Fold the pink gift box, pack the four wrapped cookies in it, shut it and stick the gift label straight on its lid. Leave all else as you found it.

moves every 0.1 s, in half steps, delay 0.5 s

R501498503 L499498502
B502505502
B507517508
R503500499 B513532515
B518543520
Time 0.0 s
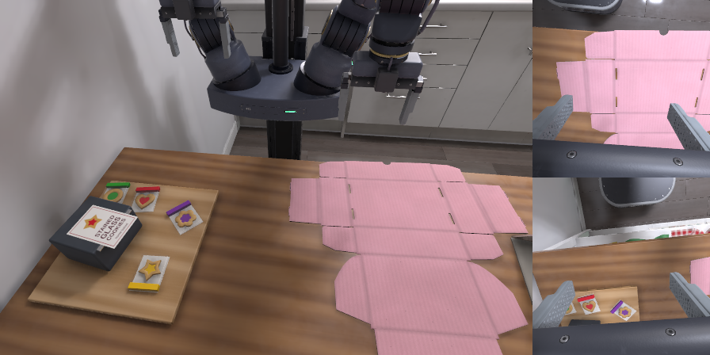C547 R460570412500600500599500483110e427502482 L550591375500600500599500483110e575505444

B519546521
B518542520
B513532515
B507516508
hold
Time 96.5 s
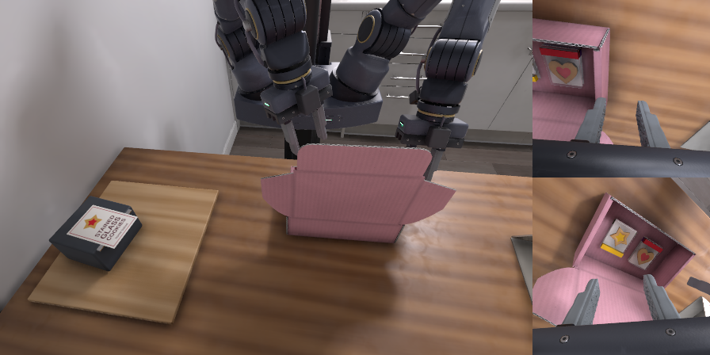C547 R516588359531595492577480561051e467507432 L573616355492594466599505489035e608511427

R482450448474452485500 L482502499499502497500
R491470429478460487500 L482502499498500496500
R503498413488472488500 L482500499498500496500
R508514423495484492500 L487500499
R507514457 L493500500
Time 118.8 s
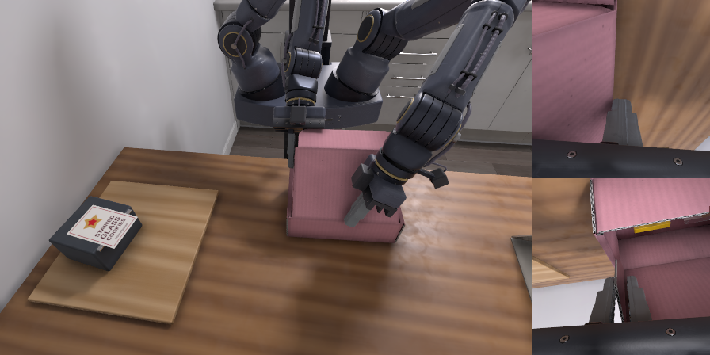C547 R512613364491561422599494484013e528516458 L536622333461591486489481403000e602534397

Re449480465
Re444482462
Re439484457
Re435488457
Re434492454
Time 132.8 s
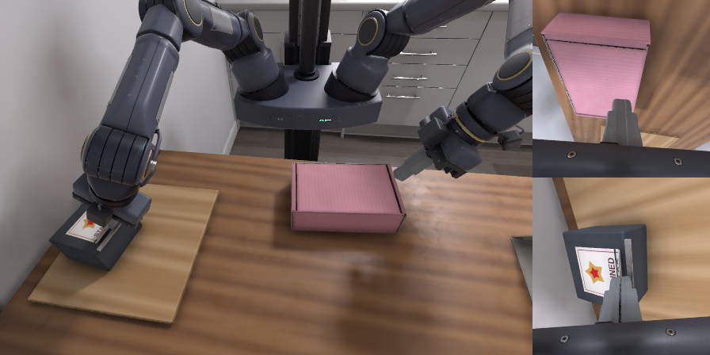C547 R419612331452586515583550475000e454542400 L558603346451587510491506401000e617529409

R456464520500498500500e459498518
R462470521499496497500e438502526
R498476522499484495500e446480540
R548484521498470492500e472454551
R594494521499460490500
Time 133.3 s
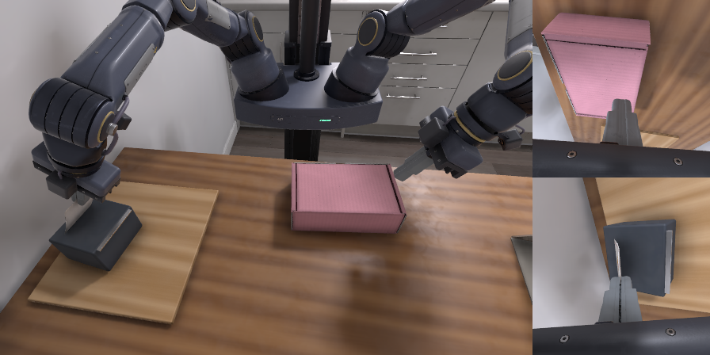C547 R409597334452587515583550474000e450538403 L558603346451587510491506401000e617529409

R616502520497456489500
R626506519497454489500
R626508519496452491500
R626508519495452492500
R626506519494452494500
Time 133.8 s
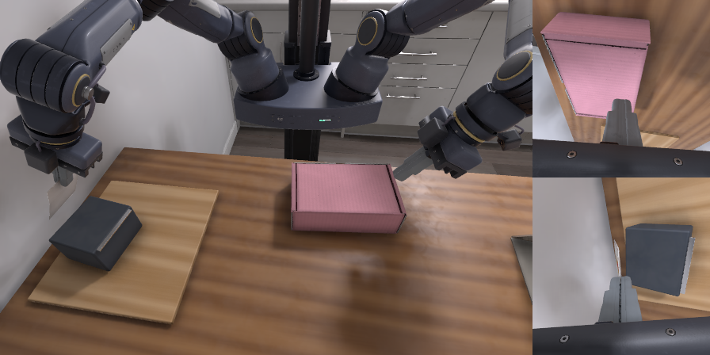C547 R408592339454588509587547484000e440533412 L558603346451587510491506401000e617529409

R624506518496454495500
R624506518495452497500e508488510
R624508518494452499500
R623506520493452500500
R626506519491452504500
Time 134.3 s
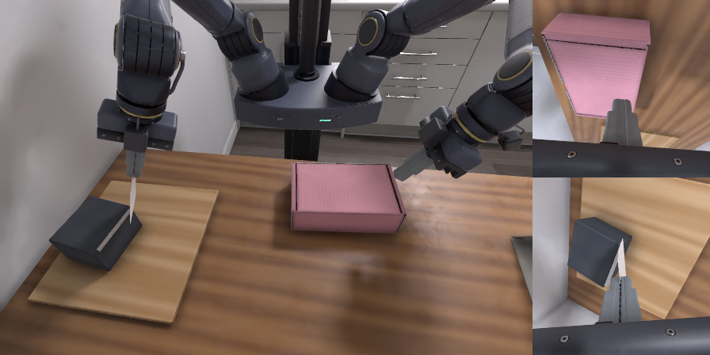C547 R442593344462591486589540523000e442519425 L558603346451587510491506401000e617529409

R626506519490452506500
R628508520490452506500
R624508518488454505500
R624508518486454508500
R626506519485454510500
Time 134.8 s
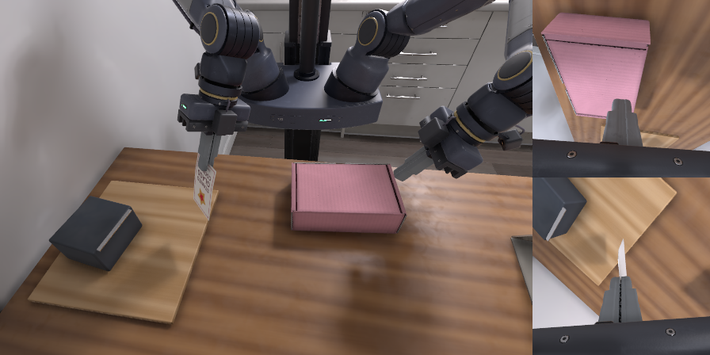C547 R474595348472590467572542555000e446516427 L558603346451587510491506401000e617529409

R624506518486456512500
R623506520485458514500
R623508520482458515500
R614506519483460513500
R574504512489474507500 L499498502
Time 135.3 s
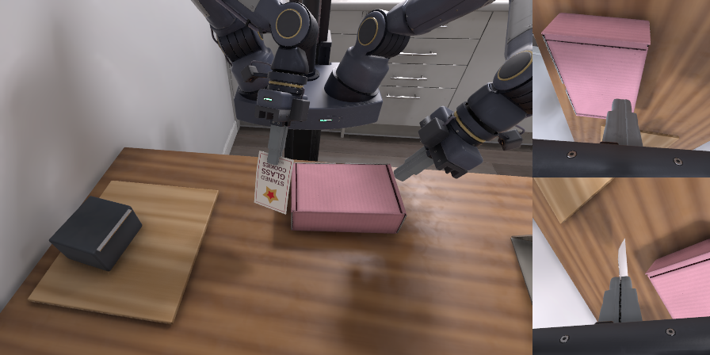C547 R506597352484584448541553574000e457516421 L558603346451587510491506401000e617529409

R526498504496490502500
R499498502
hold
hold
hold
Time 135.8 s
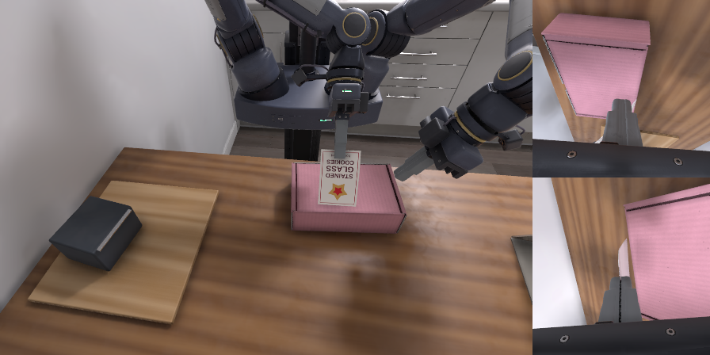C547 R537599356496575434506566575000e473519414 L559603346451587510491506401000e617529409

R496498502
hold
R496498502
hold
hold
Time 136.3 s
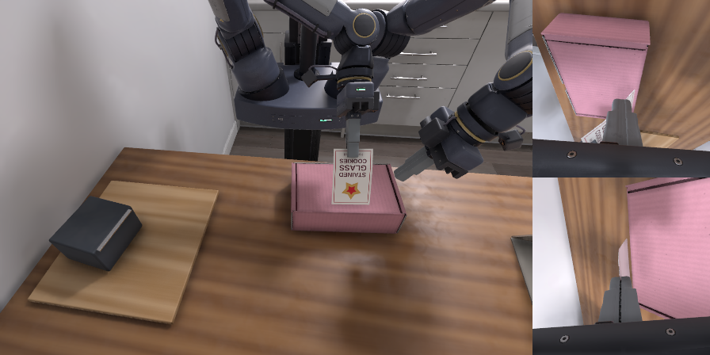C547 R538599356497574433504567574000e473519414 L558603346451587510491506401000e617529409

hold
R499520506497500501500 L491506504
R501538514 L485512505
R501544526495500501500 L483516506
R501540538493500500500 L483516506
R502542540490500501500 L483516506500498500500
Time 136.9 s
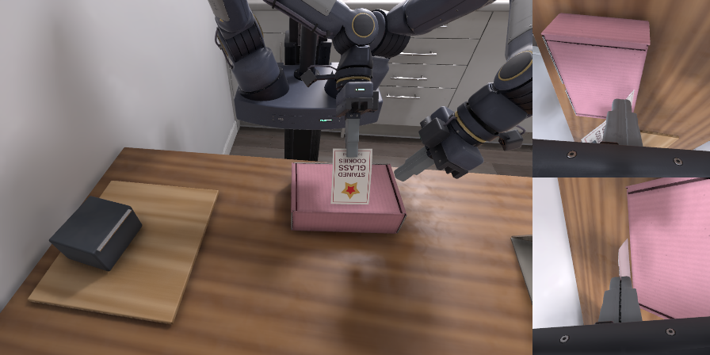C547 R538599356497574433504567574000e473519415 L559603346451587510491506401000e617529409

R499544537490500501500 L483516506
R499546530491500499500e528522480 L483516506
R498546522491500499500e528526477 L483514506
R501532514 L488510505
hold
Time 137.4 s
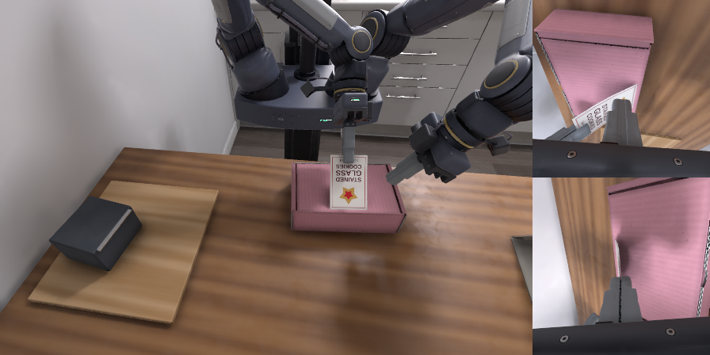C547 R538608362497572430504570571000e477520413 L555607347451587510491506401000e617530408

R498498503 L498498503
hold
hold
hold
hold
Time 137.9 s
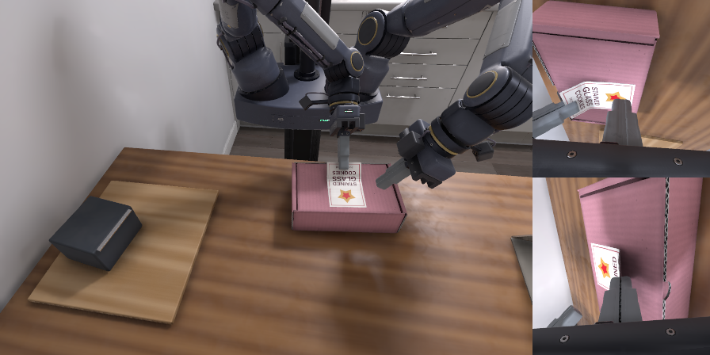C547 R539619367496567425503575566000e485525409 L552611348451587510492506401000e616531406

L496496502
hold
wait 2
L463512508
L427528513
L419536515
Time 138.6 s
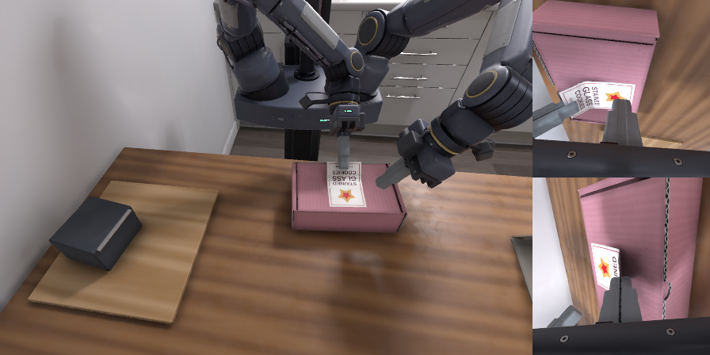C547 R539618367496567426503574567000e484525409 L552610348451586510492506401000e616531406

L438536510
L464534506
L479532504
L492526502
R499500502500500500514 L496522502
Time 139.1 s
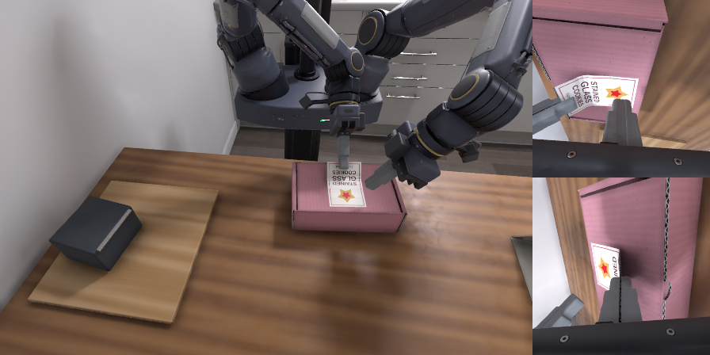C547 R539618367496567426503574567000e484525409 L545613349451586510491507401000e613532404

L499512502
hold
hold
hold
hold
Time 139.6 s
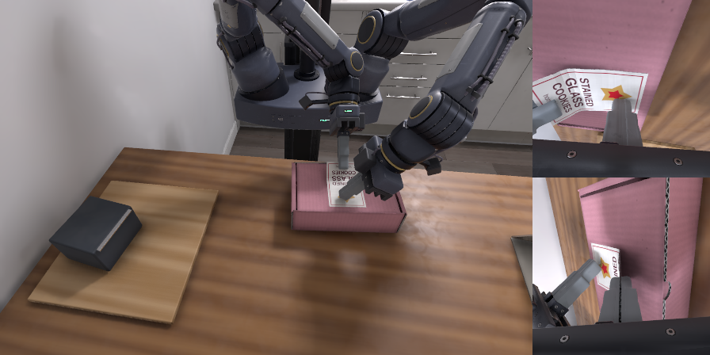C547 R538618367496567426504574567000e484525409 L535622350451586510491507401000e609536399

R498496503
R486494508
R474490512
R466488515
R467488516
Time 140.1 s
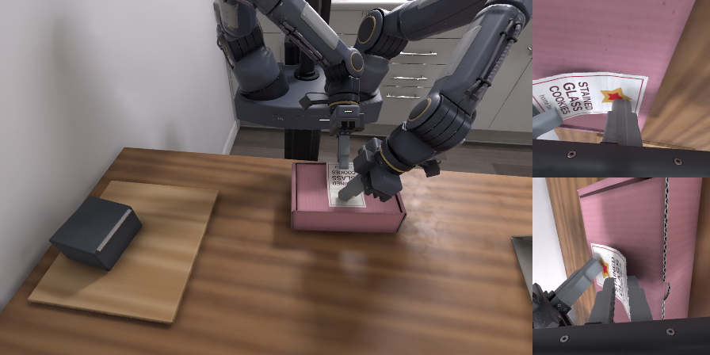C547 R538619367496567426503574567014e484525409 L535622350450586510491506401000e609536398

R466488517
R462488517 L501506503
R442480515 L500496507
R422472514503502499540e427468540 L501486514
R415472514510512494540e419468550 L500484528
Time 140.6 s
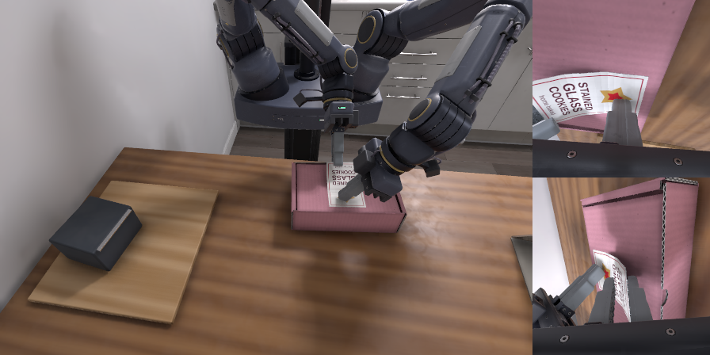C547 R534617370496567426503574567014e480522411 L535622350450586510491506401000e609536398

R424478515519524488540 L500490539
R434484514525534485540 L502500543
R439486513528542484540 L501504538
R442490515530544485536 L500514523
R445490514529544487500 L499518509
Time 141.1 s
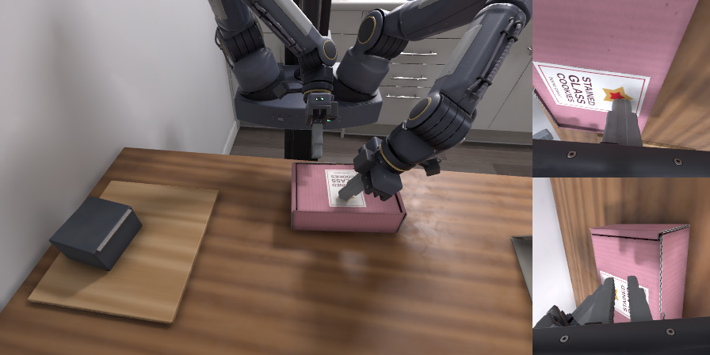C547 R519612373496568427505573568014e466515420 L535621352451586510492506401000e609534400

R445490514527544490500 L501514503
R443490513527548493500
R445490514526548495500
R448490513524544495500
R466494510515530498500
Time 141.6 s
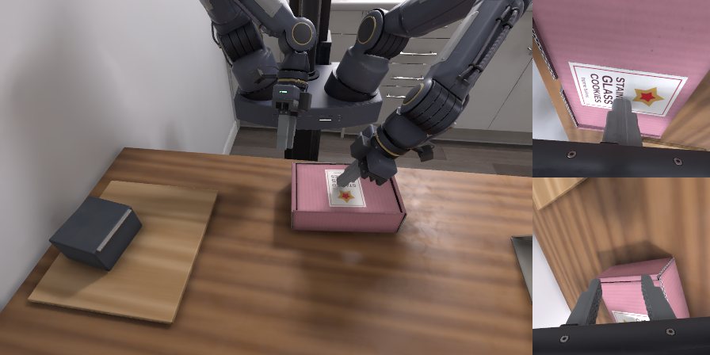C547 R503609376485584447537554576059e454510431 L536622360451587510492506401000e611532403

R485498505
hold
hold
hold
hold
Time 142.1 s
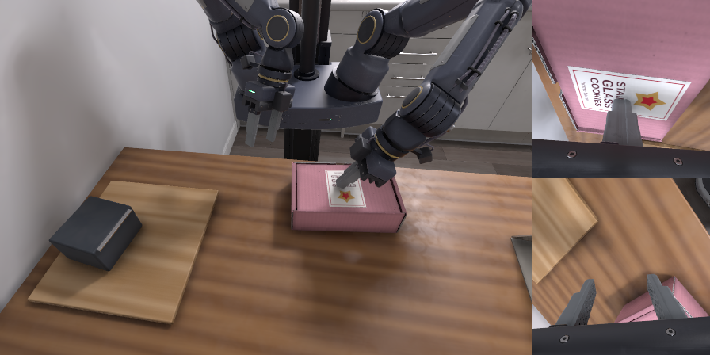C547 R489606379475594475568535564060e450511434 L536623360450586510492506401000e611532403

hold
L501504503
L500494507
L501484514
L500482528
L503490539
L502500543
L502506536
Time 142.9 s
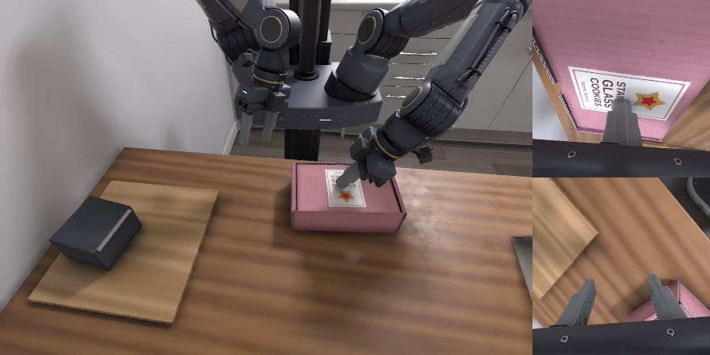C547 R489606380475594477570534563060e450511433 L536623360450586510492506401000e611532403

L499514521
L499520509
L500516504
hold
hold
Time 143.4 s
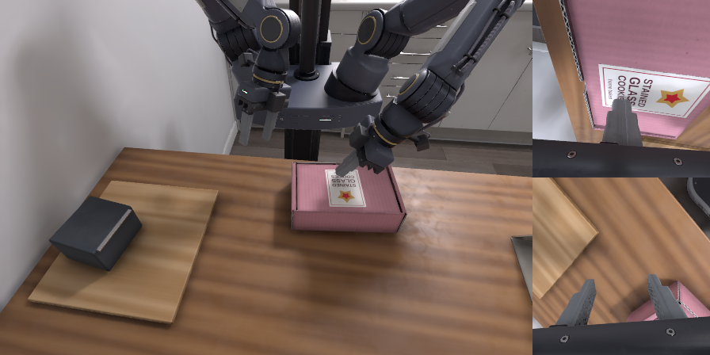C547 R489606380475594477570534563060e450511434 L536621367451587509492506401000e612528407

hold
hold
hold
hold
hold
hold
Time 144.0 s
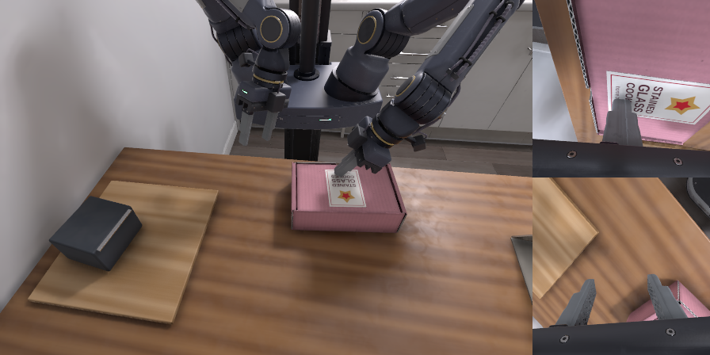C547 R489606380475594477570534563060e450511433 L536623369450586509492506401000e613528407

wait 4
L510470503
L520434502501500498540
L532412501498498492540
L543414502496498484540
L553418501494498475540
L555424502493498473540
L559424502491498472540
L555428502492498474535
L536454503496498484500
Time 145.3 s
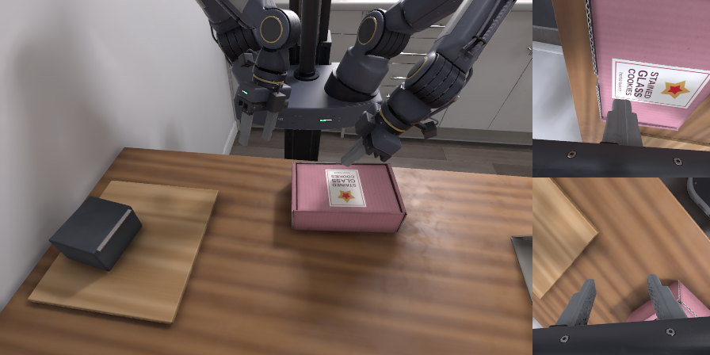C547 R489606380475594477570534563060e450511434 L541611369454588508493506400000e613519418

L513482501500500493500
L502498501
hold
hold
hold
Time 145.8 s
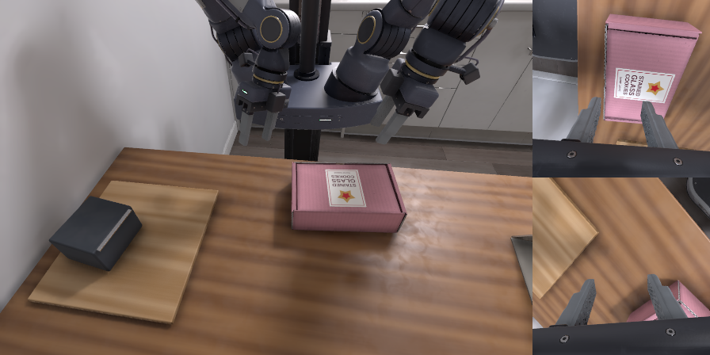C547 R489606380475594477570534563060e450511433 L555592369474597501495500400059e610510432

hold
hold
hold
hold
hold
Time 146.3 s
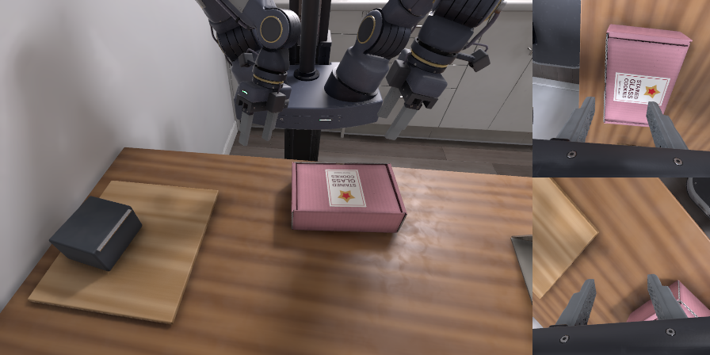C547 R489606380475594477570534563060e450511433 L556591369476597502495501400059e610510431

hold
hold
hold
hold
hold
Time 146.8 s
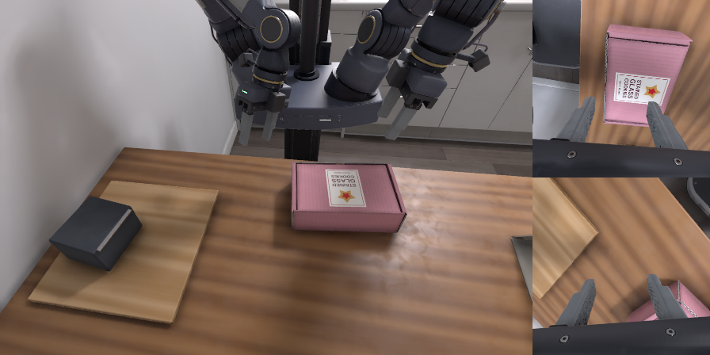C547 R489606380475594477570534563060e450511433 L556591369476597502495501400059e610510431

done
